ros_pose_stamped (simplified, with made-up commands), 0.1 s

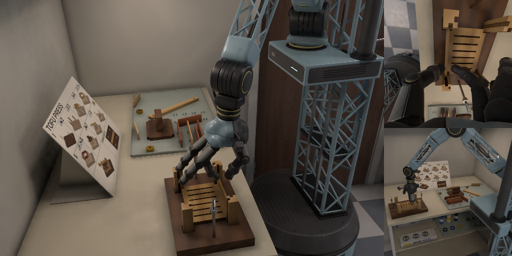R 554 534 116, 9 1 -100, 100 1 9, 13, tips 0 -19 176, 30 118 163, 0 17 178, -30 118 162. Camera 752 1290 687, -13 -87 -48, -98 18 -4
pose: {position: {x: 0.5537, y: 0.5338, z: 0.1162}, orientation: {x: 0.704, y: 0.709, z: 0.036, w: 0.026}}
gripper: {position: 0.0134}
thumb: {thumb_x: 0.0000, thumb_y: -0.0193, thumb_z: 0.1757}
index: {index_x: 0.0303, index_y: 0.1179, index_z: 0.1628}
middle: {middle_x: 0.0000, middle_y: 0.0174, middle_z: 0.1779}
ring: {ring_x: -0.0303, ring_y: 0.1180, ring_z: 0.1621}

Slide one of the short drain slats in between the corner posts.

pose: {position: {x: 0.5566, y: 0.4901, z: 0.1469}, orientation: {x: 0.701, y: 0.712, z: 0.033, w: 0.029}}
gripper: {position: 0.0143}
thumb: {thumb_x: 0.0000, thumb_y: -0.0202, thumb_z: 0.1757}
index: {index_x: 0.0303, index_y: 0.1240, index_z: 0.1577}
middle: {middle_x: 0.0000, middle_y: 0.0178, middle_z: 0.1781}
ring: {ring_x: -0.0303, ring_y: 0.1231, ring_z: 0.1580}
